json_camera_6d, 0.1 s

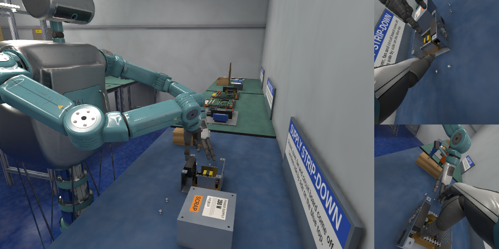R 20 99 835, -1 94 34, 37 -31 88, 61, tips 16 -5 124, 15 98 126, 6 44 74. L 72 112 1035, 8 84 54, -33 -49 81, 28, tips 55 -104 74, 27 -143 97, 4 -151 106. Base. Camera 500, 2 -94 -33
{"right": {"position": [0.020, 0.099, 0.835], "rotation": [-0.930, -0.136, 0.342, 0.368, -0.308, 0.877], "gripper": 0.061, "thumb": [0.016, -0.005, 0.124], "index": [0.015, 0.098, 0.126], "middle": [0.006, 0.044, 0.074]}, "left": {"position": [0.072, 0.112, 1.035], "rotation": [-0.942, 0.237, -0.237, -0.326, -0.487, 0.810], "gripper": 0.028, "thumb": [0.055, -0.104, 0.074], "index": [0.027, -0.143, 0.097], "middle": [0.004, -0.151, 0.106]}, "base": [0.000, 0.000, 0.000]}

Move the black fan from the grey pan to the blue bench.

{"right": {"position": [0.020, 0.109, 0.838], "rotation": [-0.929, -0.139, 0.344, 0.370, -0.308, 0.876], "gripper": 0.061, "thumb": [0.016, -0.005, 0.124], "index": [0.015, 0.098, 0.126], "middle": [0.006, 0.044, 0.075]}, "left": {"position": [0.072, 0.112, 1.035], "rotation": [-0.942, 0.237, -0.238, -0.327, -0.487, 0.810], "gripper": 0.028, "thumb": [0.055, -0.104, 0.074], "index": [0.027, -0.143, 0.097], "middle": [0.004, -0.153, 0.102]}, "base": [0.000, 0.000, 0.000]}
